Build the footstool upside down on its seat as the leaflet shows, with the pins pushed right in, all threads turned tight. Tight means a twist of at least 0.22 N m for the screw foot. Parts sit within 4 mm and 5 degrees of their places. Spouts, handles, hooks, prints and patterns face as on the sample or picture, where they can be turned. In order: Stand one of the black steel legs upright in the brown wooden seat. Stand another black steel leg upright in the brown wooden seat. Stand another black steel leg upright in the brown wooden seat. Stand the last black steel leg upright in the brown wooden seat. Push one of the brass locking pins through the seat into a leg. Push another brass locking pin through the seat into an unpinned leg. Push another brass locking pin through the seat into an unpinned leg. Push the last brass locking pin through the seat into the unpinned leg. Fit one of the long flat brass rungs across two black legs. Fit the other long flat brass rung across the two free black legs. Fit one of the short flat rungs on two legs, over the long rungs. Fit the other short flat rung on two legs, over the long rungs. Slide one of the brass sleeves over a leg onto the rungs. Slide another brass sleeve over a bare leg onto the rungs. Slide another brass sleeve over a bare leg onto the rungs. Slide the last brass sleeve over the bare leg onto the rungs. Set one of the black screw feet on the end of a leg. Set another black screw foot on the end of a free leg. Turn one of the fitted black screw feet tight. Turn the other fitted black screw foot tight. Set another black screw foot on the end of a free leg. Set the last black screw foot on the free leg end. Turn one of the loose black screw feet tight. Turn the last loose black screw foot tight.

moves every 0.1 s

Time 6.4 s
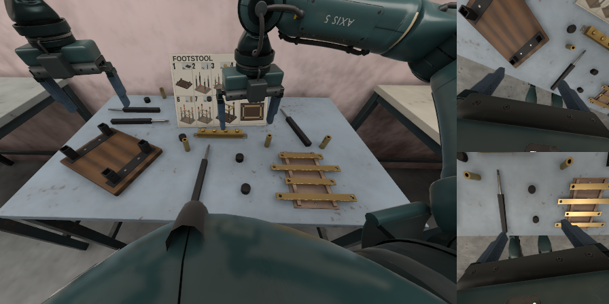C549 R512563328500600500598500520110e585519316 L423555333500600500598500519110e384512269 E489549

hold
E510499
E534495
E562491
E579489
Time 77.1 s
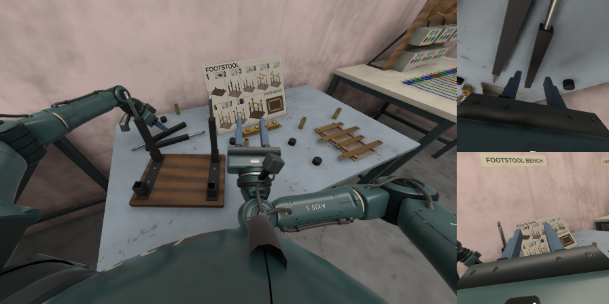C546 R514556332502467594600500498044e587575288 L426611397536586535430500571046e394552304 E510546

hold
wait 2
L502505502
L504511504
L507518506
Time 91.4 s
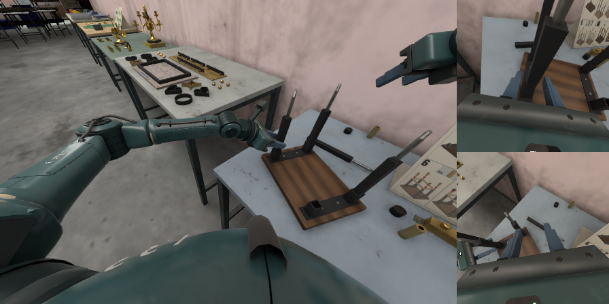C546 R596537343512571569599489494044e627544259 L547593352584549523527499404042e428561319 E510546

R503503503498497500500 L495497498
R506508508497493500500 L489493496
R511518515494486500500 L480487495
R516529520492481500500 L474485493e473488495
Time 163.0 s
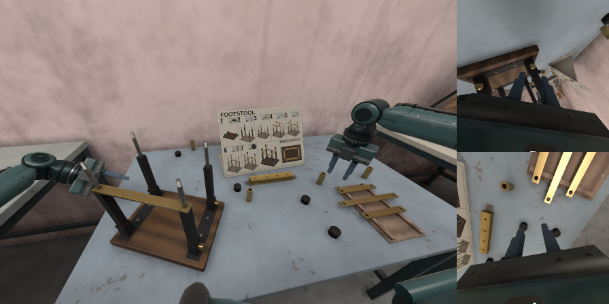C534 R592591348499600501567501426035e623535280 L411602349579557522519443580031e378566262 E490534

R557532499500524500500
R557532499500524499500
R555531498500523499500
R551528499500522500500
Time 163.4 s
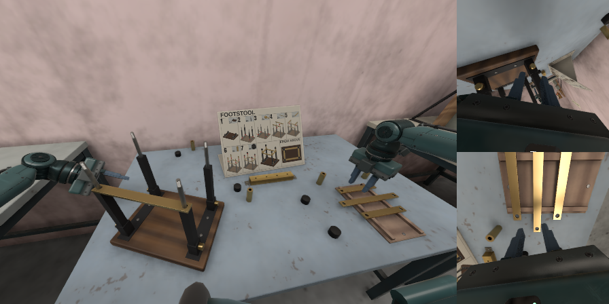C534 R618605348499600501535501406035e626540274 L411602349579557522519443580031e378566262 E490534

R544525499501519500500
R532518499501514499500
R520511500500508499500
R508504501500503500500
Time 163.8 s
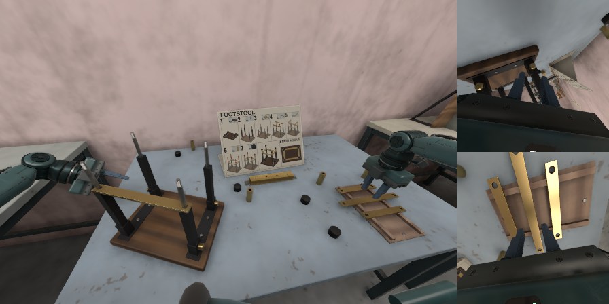C534 R630612348499600501517501402035e627542274 L411602349579557522520443580031e378566262 E490534

R502501501
hold
R500500500
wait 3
R499500500
hold
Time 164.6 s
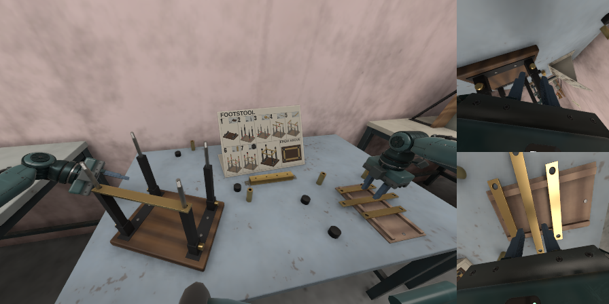C534 R630612348499600501518501402035e627542274 L411602349579557522520443580031e378566262 E490534

hold
hold
R500506499
R499513499
R499521499
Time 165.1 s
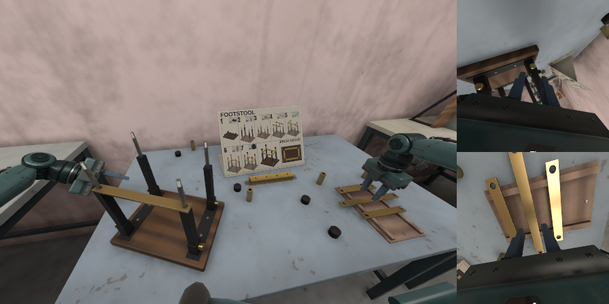C534 R630615347499600501517501402035e627542274 L411602349579557522520443580031e378566262 E490534

R498524500
R499521499
R499515499
hold
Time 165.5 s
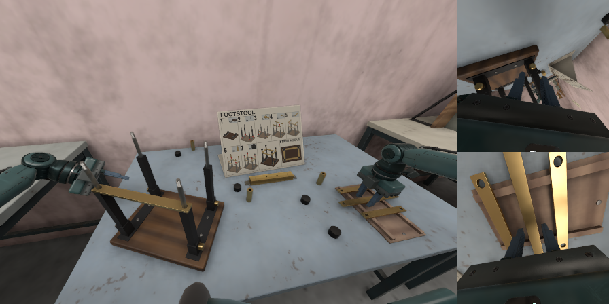C534 R629622347499600501517501402035e626544276 L411602349579557522520443580031e378566262 E490534

R500502500
hold
R500500500500501500465
hold
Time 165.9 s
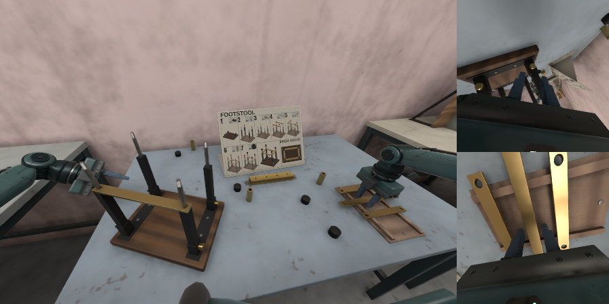C534 R629624347499600501517501401031e626544276 L411602349579557522520443580031e378566262 E490534

hold
hold
hold
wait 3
R500492500
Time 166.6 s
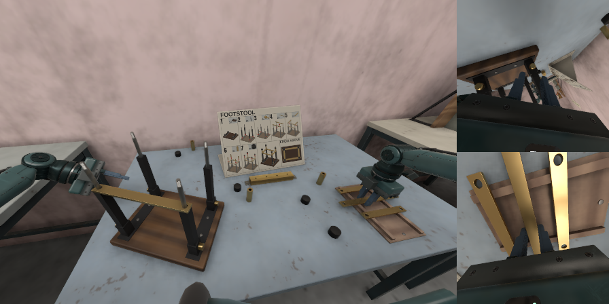C534 R629623347499600501517501401021e626544276 L411602349579557522520443580031e378566262 E490534

R499483500500499500500
R494470501500497500500
R486460500500493500500
R473456500500487500500
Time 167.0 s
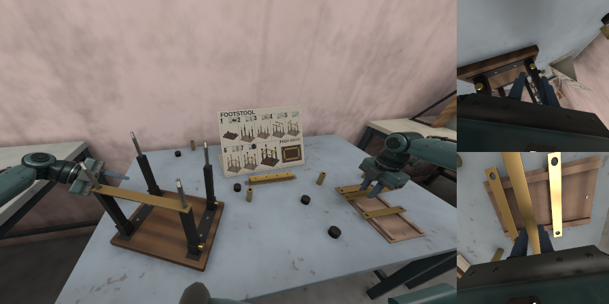C534 R627613347499600501521501402021e627543273 L411602349579557522520443580031e378566262 E490534

R461456499500482500500
R453458500500478500500e498490502
R450460499500477500500e496487507
R448461499500476500500
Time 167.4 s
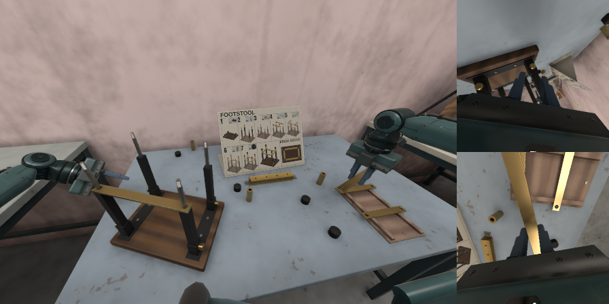C534 R606594347499600501552501415021e627539273 L411602349579557522520443580031e378565262 E490534

R448461499500475500500
R448461499500475500500
R448461499499476500500
R448461499500476500500
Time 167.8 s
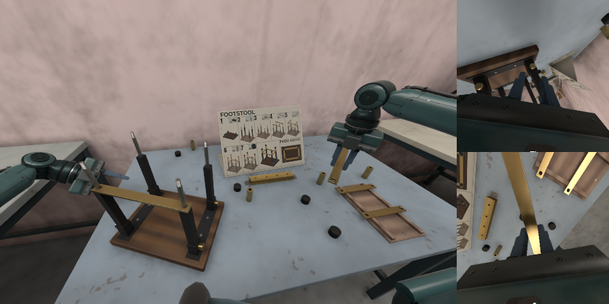C534 R585577346499600501579501439021e623533280 L411601349579557522520443580031e378566262 E490534

R448461499500476500500e482478522
R447462498500475500500e478475523
R446463499500475500500e474473524
R445466499500474501500e472476524
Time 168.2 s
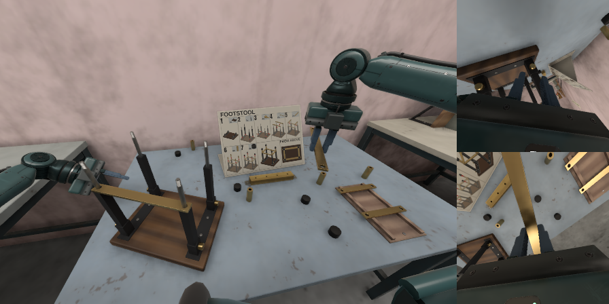C534 R562562345499600501596501471021e614523290 L411601349579557522520443580031e378566262 E490534

R443469499500473501500e468477524
R442473499500473500500e464478524
R440476499500472500500e461481524
R438480498500471500500e458483523
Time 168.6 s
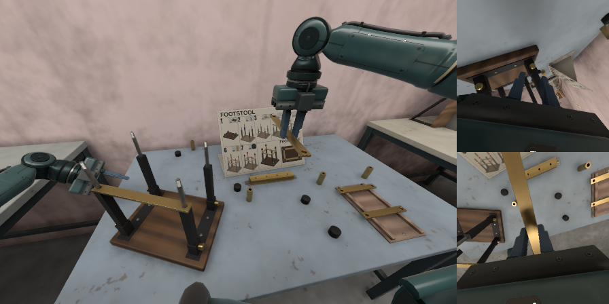C534 R541552345499600500600501506021e599514300 L411601349579557522520443580031e378566262 E490534

R438484498500471500500e454486522
R437488499500471500500e452489520
R436491499501470501500e449492518
R435494498501470501500e447494515
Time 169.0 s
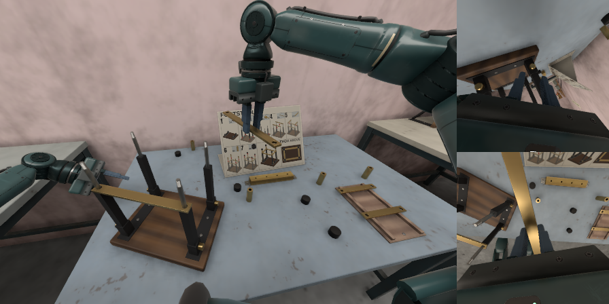C534 R512547344499600500586501552021e579509309 L411601349579557522520443580031e378565262 E490534

R436495498500470501500e444497512
R435495498500470500500e441498508
R436495499501470500500e438500504
R437495498501471500500e437502498
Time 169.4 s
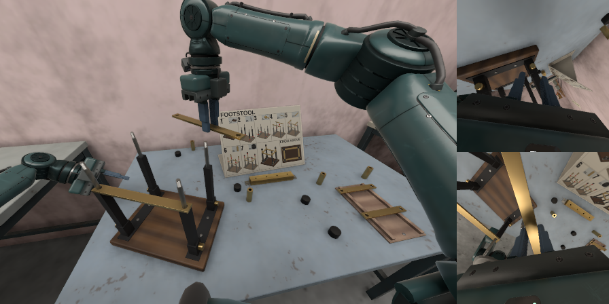C534 R485545344499600499556501583021e554508313 L411602349579557522520443580031e378566262 E490534

R440497499500472501500e437504493
R448501499500476501500
R459505499501480501500
R475509500501488500500
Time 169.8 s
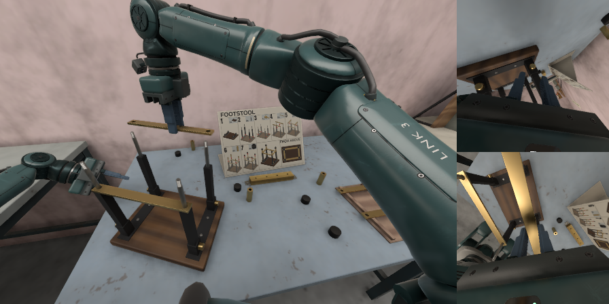C534 R466545343499600499529501596021e531511310 L411601349579557522520443580031e378566262 E490534

R487511501501494500500
R496508501
hold
hold
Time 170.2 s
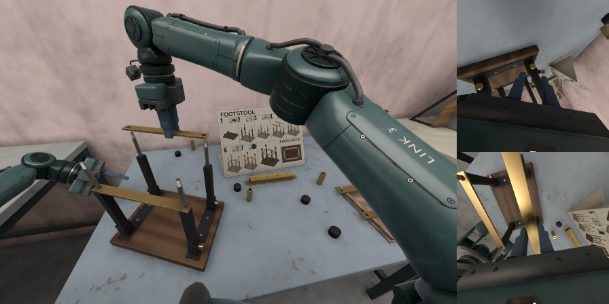C534 R463549343499600500523501597021e527513309 L411601349579557522520443580031e378566262 E490534

R500499501
hold
hold
R501503499500500501500
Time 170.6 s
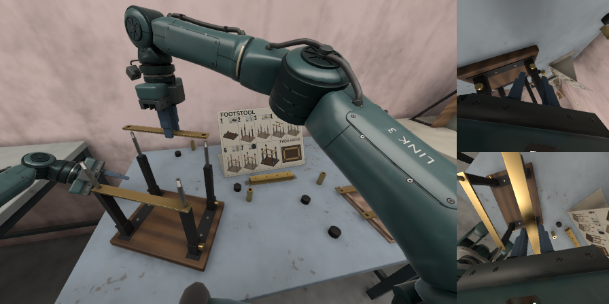C534 R463549343499600500523501597021e527513309 L411601349579557522519443580031e378566262 E490534

R502507499
R502509500
R500509500
R499510500
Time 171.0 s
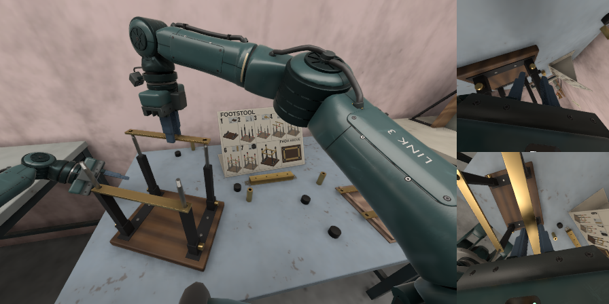C534 R463553343498600500523501597021e529515311 L411601349579557522519443580031e378566262 E490534

R500511500
R501515500
R500519500e505506504
R500524500e505508505
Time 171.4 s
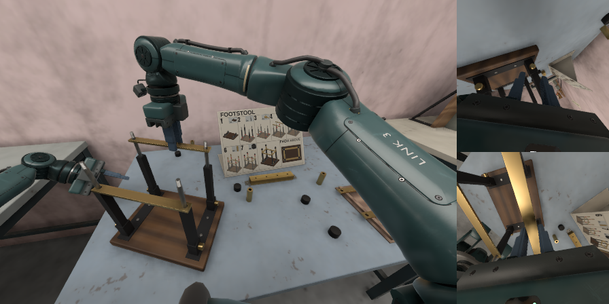C534 R463560343498600500524501597021e531517313 L411601349579557522520443580031e378566262 E490534

R500527500e506509505
R500527500
R500524500
R500518500
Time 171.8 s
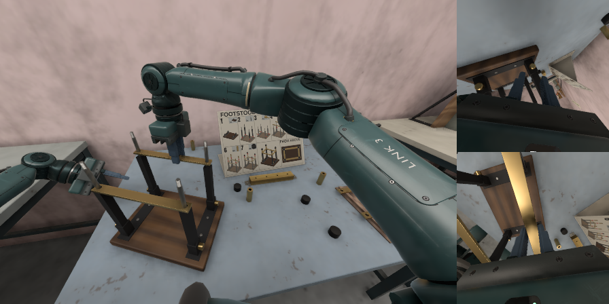C534 R463571343498600500524501597021e533521315 L411601349579557522520443580031e378566262 E490534

R500511500
R500504500
hold
hold
R500501500500500500514
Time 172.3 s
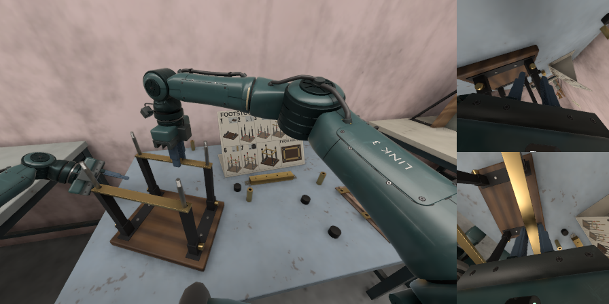C534 R463573343498600500524501597021e533523315 L411601349579557522520443580031e378566262 E490534

hold
hold
hold
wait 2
R500492500
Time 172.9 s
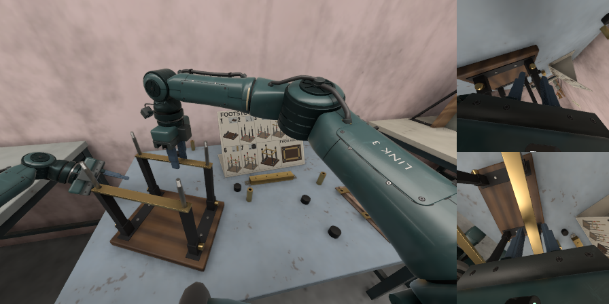C534 R463573343498600500524501597035e533523315 L411601349579557522520443580031e378566262 E490534

R500483502
R500471512500497500500
R502465524500493500500
R513469537500489500500
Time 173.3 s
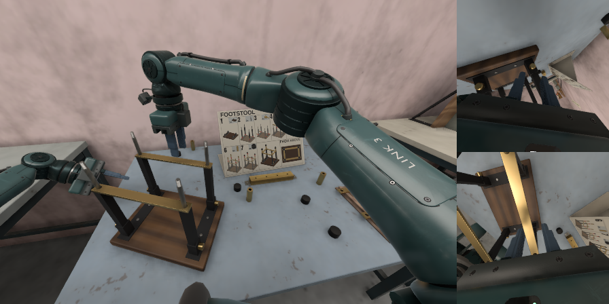C534 R464562348498600500519501598035e529520313 L411601349579557522520443580031e378566262 E490534

R527481542500487500500
R544495534500488500500e525498508
R556507518500491500500e557497516
R563514504501494500500
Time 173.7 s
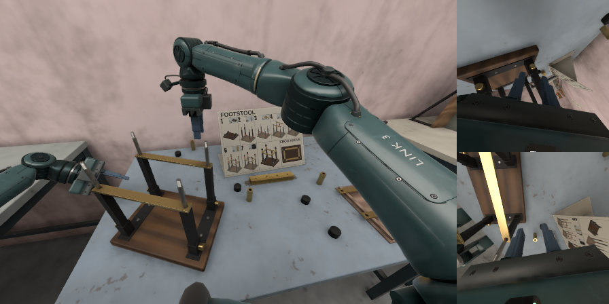C534 R480559361498600499503501600035e538519315 L411602349579557522519443580031e378566262 E490534

R563518496500496500500
R562520492500497499500
R561521490500498499500e566508496
R561521489500498500500e564508490
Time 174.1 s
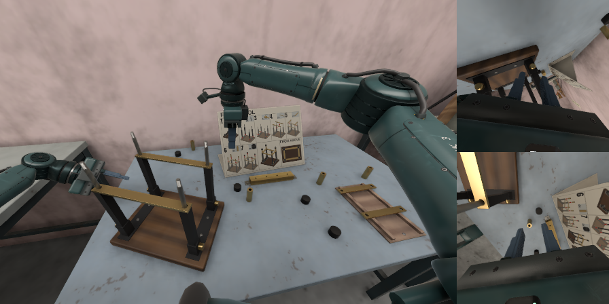C534 R506567359499600501499499600035e568522317 L411601349579557522519443580031e378566262 E490534

R562520488499498500500e560510486
R562521489499497499500e556512482
R561521489e553513478
R561520489500498500500e550514475
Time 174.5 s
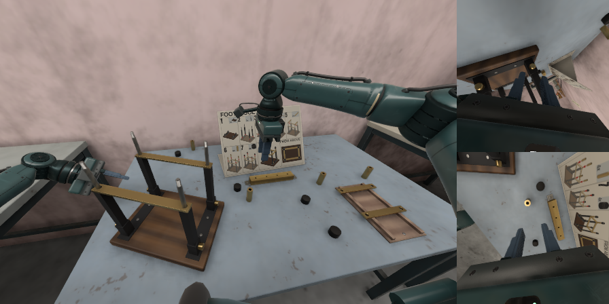C534 R531576354499600501495499600035e592527310 L411601349579557522519443580031e378566262 E490534

R561520489499498500500e547516472
R561521490499498499500e543515469
R561521489500498499500e539515467
R561520489500498499500e536515465
